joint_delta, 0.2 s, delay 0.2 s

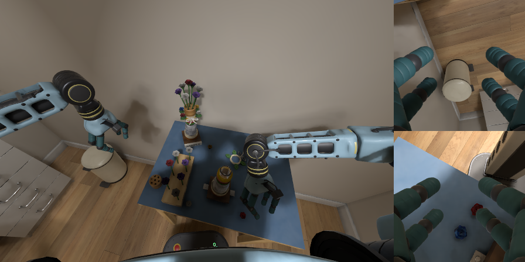R joints 87 57 -117 125 -78 88 143, 216 -223 116, -60 -13 -79, -22 98 1, 36, tips 19 -26 131, 19 26 131, -19 26 131, -19 -26 131. L joints 93 63 -94 109 91 -89 13, 453 269 222, 0 0 -100, -84 54 0, 50, tips 19 33 130, 19 -33 131, -19 -33 131, -19 33 131. Torso joints 755. Base. Camera 130 -5 649, 63 -5 -78, -7 -100 0

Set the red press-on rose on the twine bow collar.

R440493506452548413596501t500500500i500500500m500500500r500500500 L500500500500500500500501t500501500i500500500m500500500r500500500 B500500500
